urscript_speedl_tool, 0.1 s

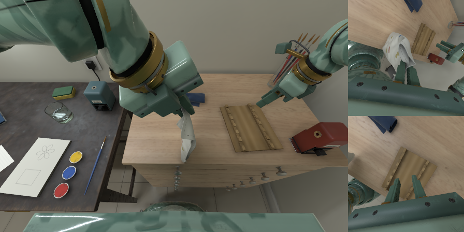R 297 319 287, -19 97 17, 71 1 71, 30. L 24 210 161, 48 87 15, 85 -50 18, 7. Base. Head 0 55. Camera 1282, 0 82 57, 100 0 0

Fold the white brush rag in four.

speedl(in_tool([0.000, 0.000, 0.000, 0.00, 0.00, 0.00]), a=5) # right
rq_move(185) # right
speedl(in_tool([-0.039, 0.005, 0.018, 0.09, 0.01, 0.01]), a=5) # left
rq_move(243) # left
set_base([0.000, 0.000, 0.00])
set_head([0.00, 0.00])
